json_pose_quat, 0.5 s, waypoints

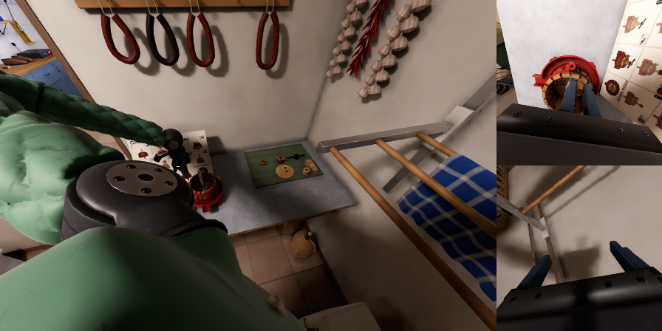R 332 -596 1638, 59 -32 -74, 67 71 23, 110. L 265 667 1001, 1 0 -100, 57 82 0, 15. Base. Head 46 46. Camera 106 60 1620, 49 50 -72, 72 -70 0
{"right": {"position": [0.332, -0.596, 1.638], "rotation": [0.358, 0.382, 0.851, -0.027], "gripper": 0.110}, "left": {"position": [0.265, 0.667, 1.001], "rotation": [0.003, 0.300, 0.954, 0.000], "gripper": 0.015}, "base": [0.000, 0.000, 0.000], "head": [0.798, 0.800]}

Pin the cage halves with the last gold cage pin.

{"right": {"position": [0.332, -0.595, 1.639]}, "left": {"position": [0.237, 0.662, 0.994], "rotation": [0.000, 0.262, 0.965, -0.001], "gripper": 0.001}}
